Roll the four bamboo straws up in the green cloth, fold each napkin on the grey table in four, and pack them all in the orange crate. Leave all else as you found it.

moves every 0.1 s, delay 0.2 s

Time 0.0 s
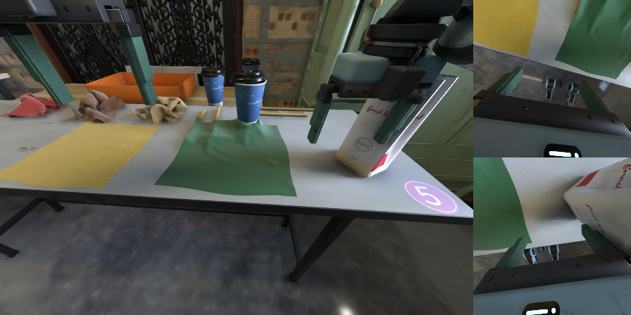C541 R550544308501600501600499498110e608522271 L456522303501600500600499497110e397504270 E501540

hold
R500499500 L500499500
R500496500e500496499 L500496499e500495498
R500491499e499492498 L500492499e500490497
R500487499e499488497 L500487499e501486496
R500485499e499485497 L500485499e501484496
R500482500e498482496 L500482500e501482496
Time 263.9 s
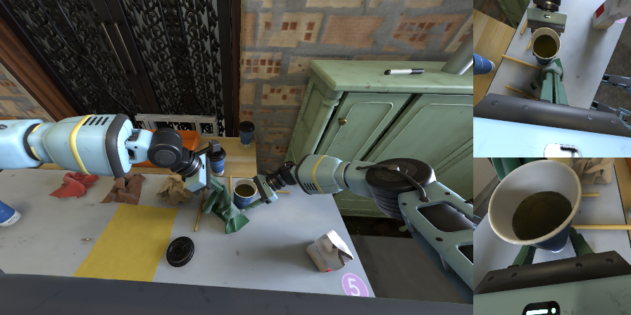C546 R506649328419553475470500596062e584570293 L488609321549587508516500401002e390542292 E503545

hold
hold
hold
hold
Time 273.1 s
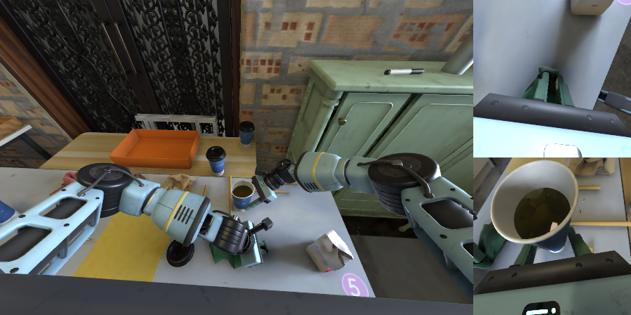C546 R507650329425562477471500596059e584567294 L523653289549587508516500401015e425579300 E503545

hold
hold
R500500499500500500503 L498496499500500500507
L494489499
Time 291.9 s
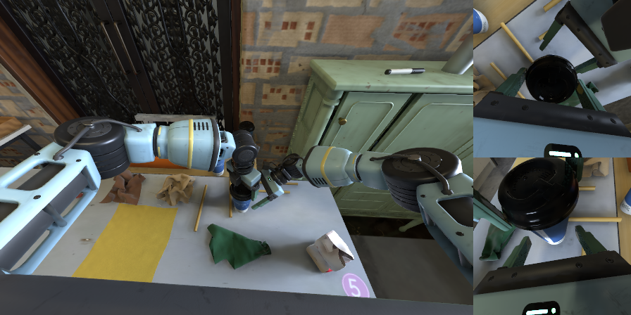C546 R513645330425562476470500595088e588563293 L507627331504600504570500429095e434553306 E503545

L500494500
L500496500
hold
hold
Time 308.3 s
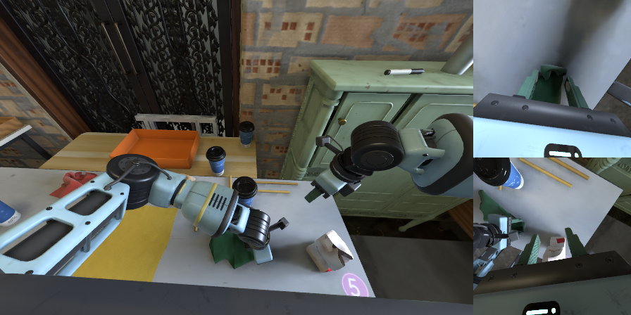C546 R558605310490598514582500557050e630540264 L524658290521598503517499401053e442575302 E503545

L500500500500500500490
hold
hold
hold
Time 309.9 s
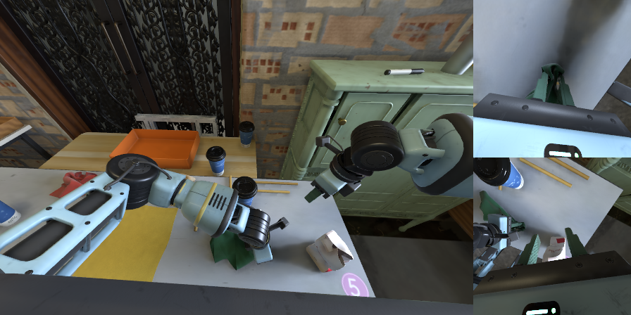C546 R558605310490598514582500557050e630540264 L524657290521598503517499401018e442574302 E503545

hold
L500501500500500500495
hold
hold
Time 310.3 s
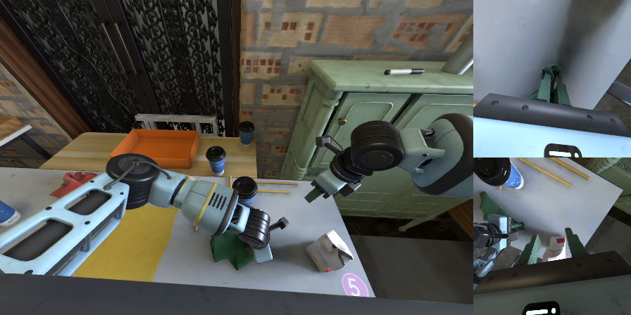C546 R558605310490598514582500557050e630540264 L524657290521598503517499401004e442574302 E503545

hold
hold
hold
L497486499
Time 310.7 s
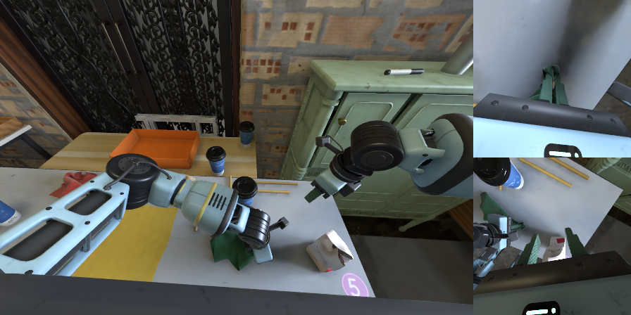C546 R558605310490598514582500557050e630540264 L524657290521598503517499401003e442574302 E503545

L494472499e493480507
L493465500500500500490
L493466500
L493465500
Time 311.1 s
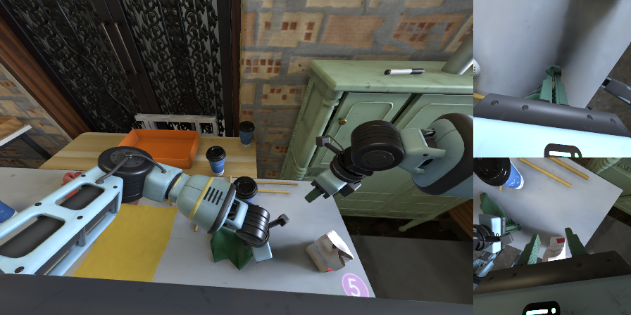C546 R558605310490598514582500557050e630540264 L522649290521598503517500401003e441570303 E503545

L492466499
L485469499
L476472499
L471473499e471477499
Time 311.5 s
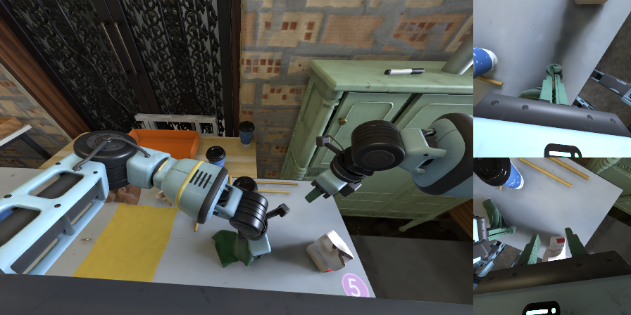C546 R558604310490598514582500557050e630540264 L519636289521598503517500401003e436561305 E503545

L471473499
L472473499500500501500
L472474499
L472473500
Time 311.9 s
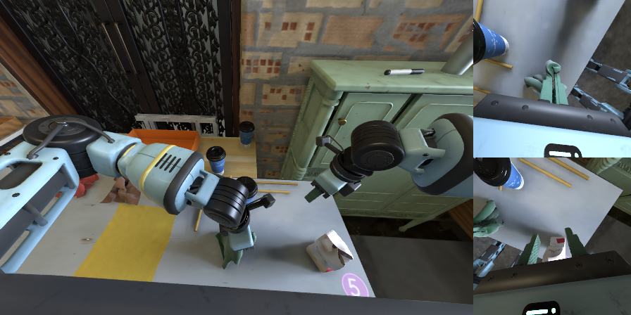C546 R558605310490598514582500557050e630540264 L507623289521598503517500401003e424552305 E503545

L470475499
L467484499499498504500
L464493499498497508500
L462498499498496510500e480489491
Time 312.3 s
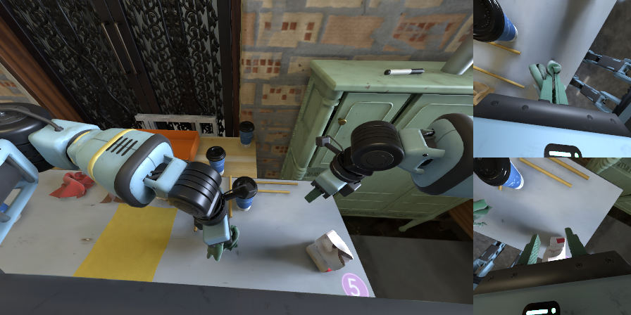C546 R558605310490598514582500557050e630540264 L494611289520598503517500401003e410544302 E503545

L462499499498496509500e480489489
L462498498498496509500
L462499498498496509500
L467510498498497508500
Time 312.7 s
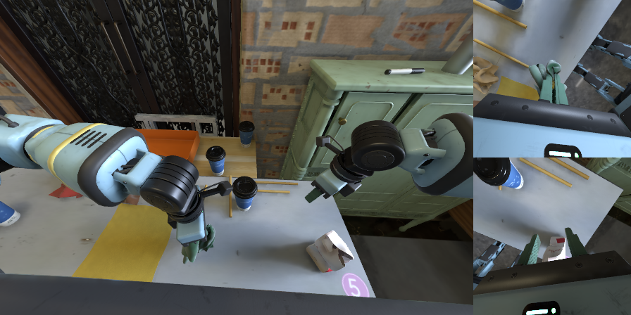C546 R558604310490598514582500557050e630540264 L477610288507600501523500403003e400540297 E503545

L471521498498497507500
L473526498498497506500
L473525497498497506500
L473525497498497506500
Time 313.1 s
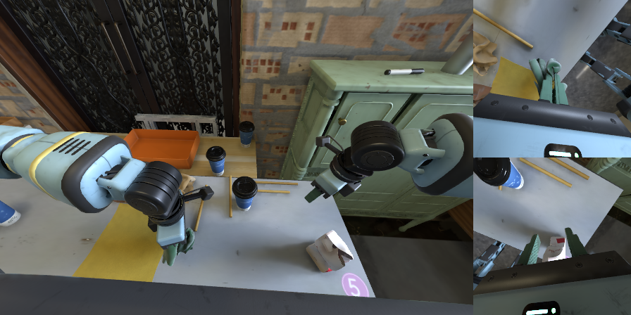C546 R558605310490598514582500557050e630540264 L463616288496600498527500404003e391541293 E503545

L473525497499497506500e489509492
L473526498499497506500e489509492
L474526498498497505500e490511492
L476528497498497505500e491513493
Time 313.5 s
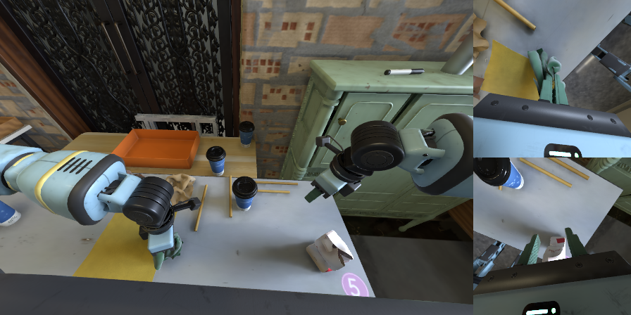C546 R558605310490598514582500557050e630540264 L453626287488599496531500405003e386546289 E503545

L478528497499497504500e493514493
L480529497499496504500e494513494
L480531497498496503500e496514495
L480530498499496503500e495516493
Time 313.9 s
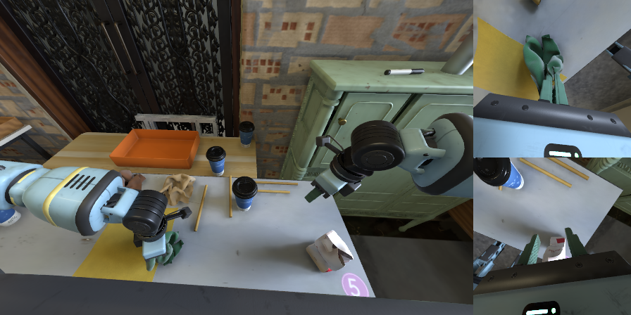C546 R558605310490598514582500557050e630540264 L441639286481598492536500407003e382552286 E503545

L481528498499496503500e493522489
L489517499e496516492
L496506499500499501500e498507497
hold
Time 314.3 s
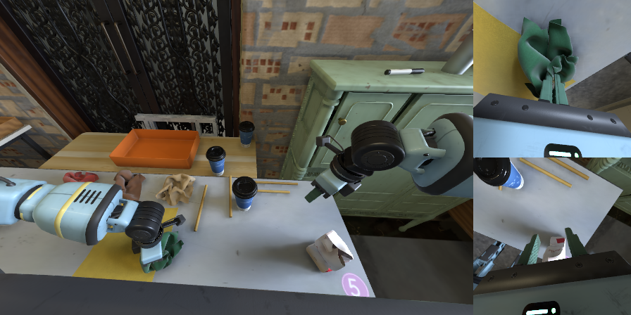C546 R558604310490598514582500557050e630540264 L433651285477597489541500409003e379559283 E503545

hold
hold
hold
L506486502502501495500
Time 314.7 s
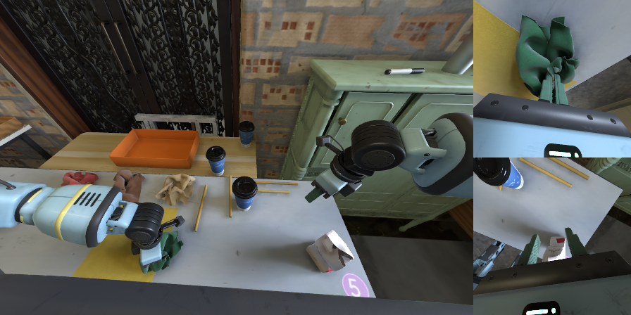C546 R558604310490598514582500557050e630540264 L432652284476597489542500409003e379561282 E503545

L511472504504502491500
L513465505504502490500
L512466505504501489500
L512466505504501489500
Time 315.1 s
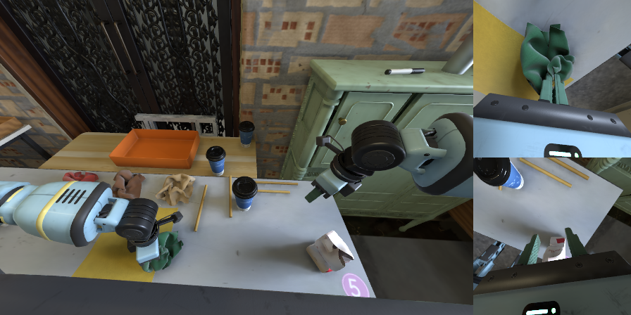C546 R558604310490598514582500557050e630540264 L435644285484599493540500408003e376558279 E503545

L513466505505501489500e487484484
L513465505505502490500
L513466505504502490500
L515469507504501489500
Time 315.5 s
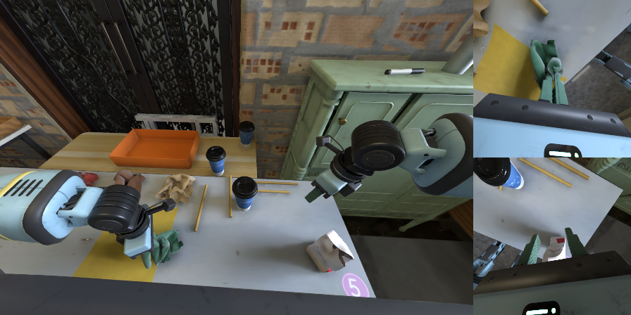C546 R558604310490598514582500557050e630540264 L441629288501600500538500407003e369551272 E503545

L517472510504500489500
L518473510504501489500
L519473510504501489500
L518473510504501489500
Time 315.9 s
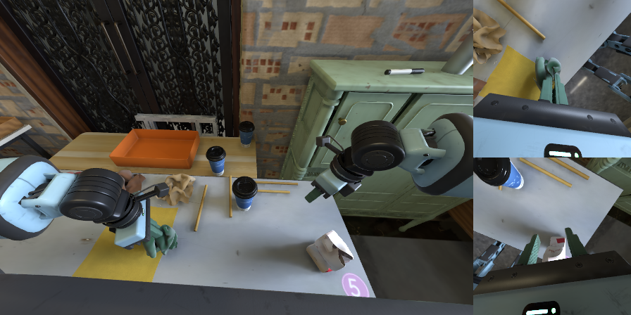C546 R558604310490598514582500557050e630540264 L447616291516598506536500407003e366547267 E503545

L518473510504500489500
L518473510504500489500e499492497
L518473510504501489500e500491498
L518473510504501489500
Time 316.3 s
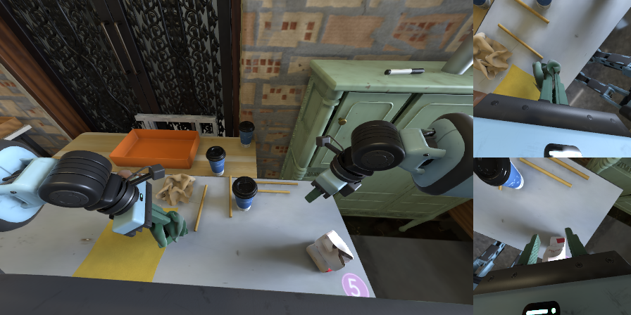C546 R558604310490598514582500557050e630540264 L456604295532594512535499406003e365544265 E503545

L518473510504500489500
L518472510504501489500
L517474509504501490500
L511484505503500493500
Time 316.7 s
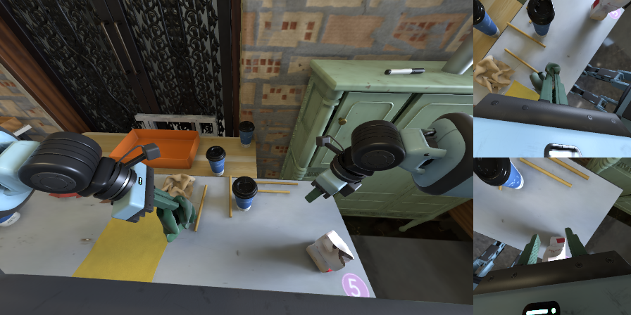C546 R558604310490598514582500557050e630540264 L462593298545588516534499406003e365541264 E503545

hold
L500499500
hold
hold
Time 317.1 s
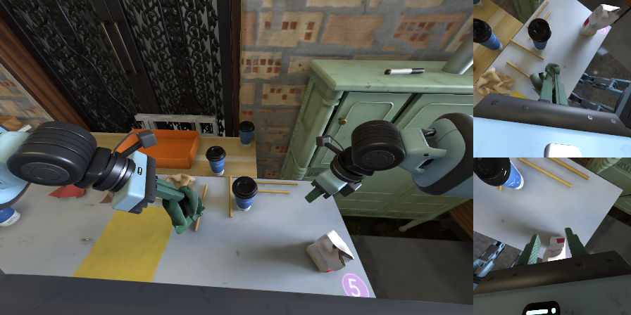C546 R558604310490598514582500557050e630540264 L467586301554582519534500406003e365541264 E503545

hold
hold
hold
hold
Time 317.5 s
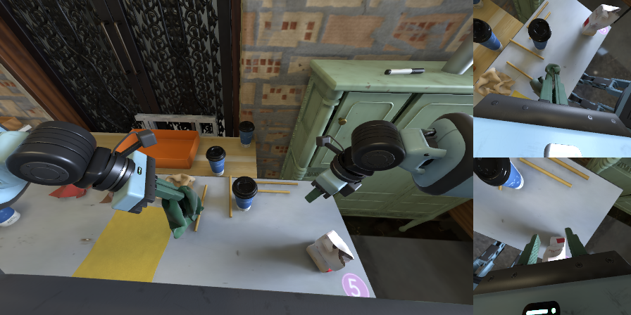C546 R558604310490598514582500557050e630540264 L467586301554582519534500406003e365541264 E503545

hold
hold
hold
hold
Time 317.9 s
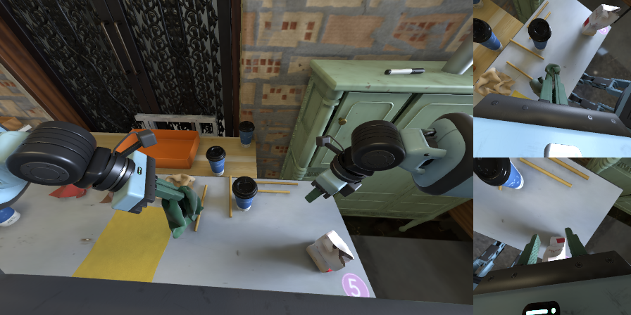C546 R558604310490598514582500557050e630540264 L467586301554582519534500406003e365541264 E503545

hold
hold
hold
hold
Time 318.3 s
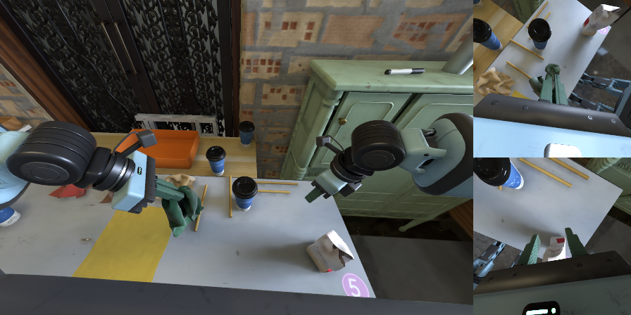C546 R558604310490598514582500557050e630540264 L467586301554582519534500406003e365541264 E503545

hold
hold
hold
hold
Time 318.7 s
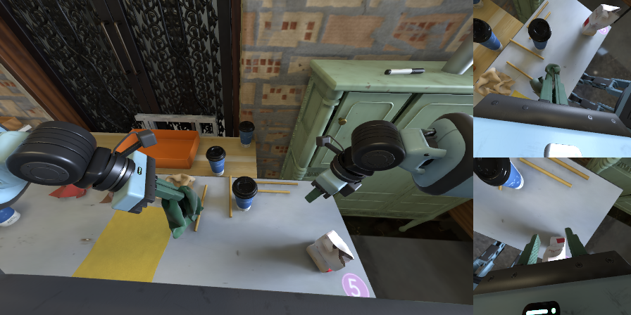C546 R558604310490598514582500557050e630540264 L467586301554582519534500406003e365541264 E503545

hold
hold
hold
hold
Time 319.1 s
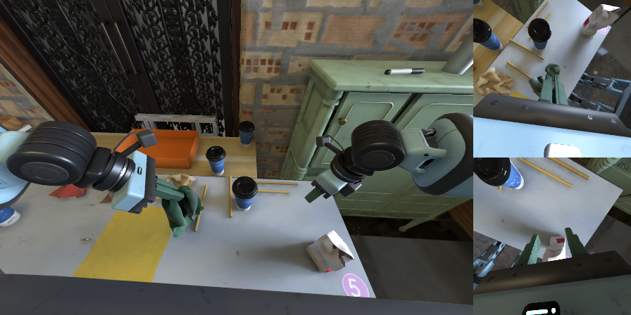C546 R558604310490598514582500557050e630540264 L467586301554582519534500406003e365541264 E503545

hold
hold
hold
hold
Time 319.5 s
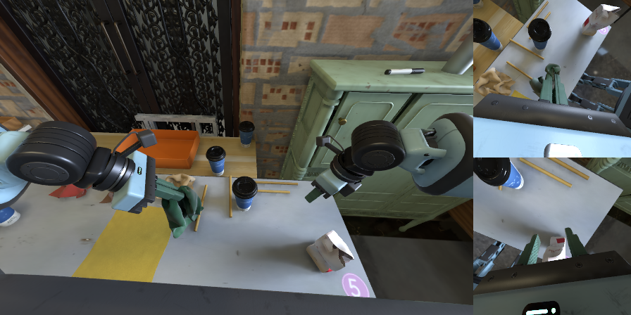C546 R558604310490598514582500557050e630540264 L467586301554582519534500406003e365541264 E503545

R485500499503495503507
R470500498506489506515
R464500497507487507500e492501510
R464499497508487507507
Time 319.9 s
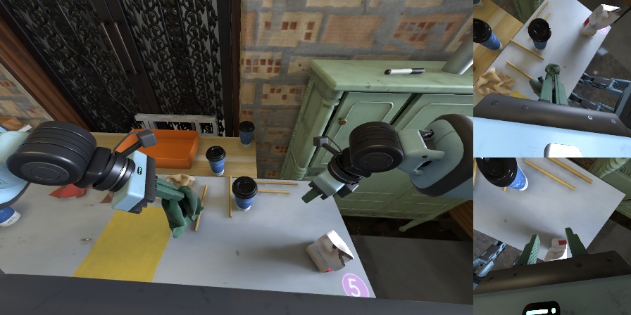C546 R553604309486598517579501561059e630540265 L467586301554582519534500406003e364541264 E503545

R465498498508487508500
R465499497507487508508
R464499497507487508500
R464499496507486508506e488505512
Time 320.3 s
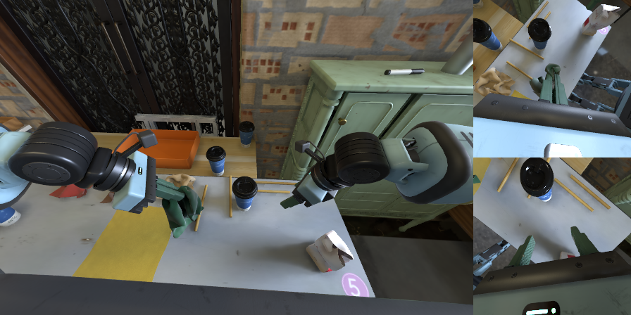C546 R538604308472593523566501575079e626542269 L467586301554582519534500406003e365541264 E503545

R465500495506487508500e490505511
R465500493505488509506 L500500500
R465500492504487510500
R466500492504487510506
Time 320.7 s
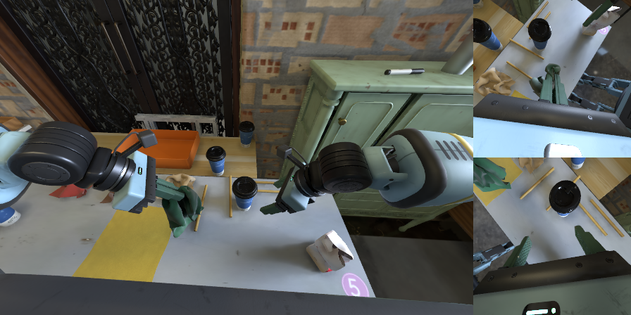C546 R522604306456587524549500587092e622545274 L467586301554582519534500406003e365541264 E503545

R466500493504488509500
R466500492503488509507
R466500492503487509500e486509511
R469500492504488509500e486508510
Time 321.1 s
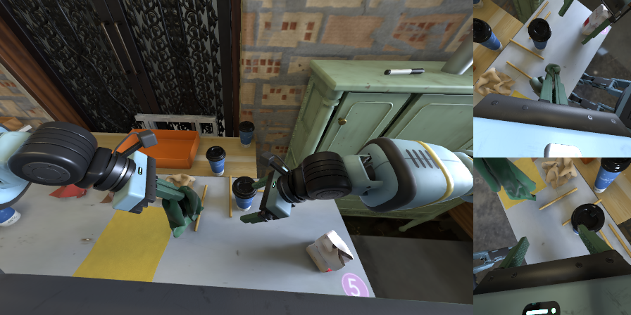C546 R507604303440578519532501595105e616550279 L467586301554582519534500406003e365541264 E503545

R481500495503493506500
R494500498
hold
hold
